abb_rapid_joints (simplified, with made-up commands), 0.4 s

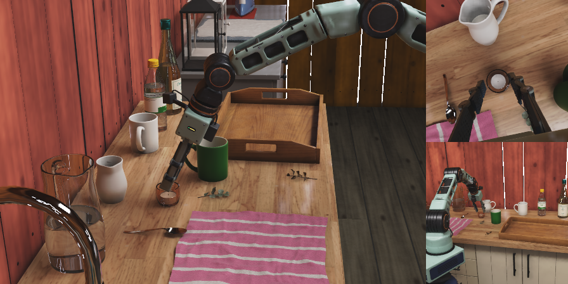R joints -32 58 -3 57 -4 40 14, 702 378 70, 40 14 -91, 34 -94 0, 53. Torso joints 419. Camera -139 1568 732, 48 -79 -37, -86 -51 -2
MoveAbsJ [-32.3,58.4,-2.6,57.1,-4.4,40.3,14.4], v10, fine, tool0;
g_MoveTo 53.3;
Set_torso [419.3];

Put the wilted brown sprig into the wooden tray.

MoveAbsJ [-30.5,51.7,-1.5,63.3,-3.8,43.2,12.6], v150, fine, tool0;
